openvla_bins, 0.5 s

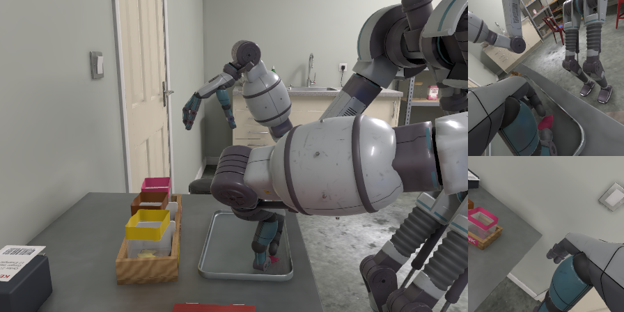R -76 -103 1207, 0 97 26, -99 2 -10, 119, tips 21 -14 152, 30 130 154, 6 130 155. L 72 220 789, 1 96 28, -36 26 -89, 15, tips 24 -33 133, 26 -82 135, 9 -54 93. Base. Camera 418, 0 -97 -26

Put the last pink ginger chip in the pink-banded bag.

128 128 128 128 128 128 255 128 128 128 128 128 128 128 128 128 129 130 128 128 128 128 12 128 125 128 128 134 128 128 128 128 128 128 128
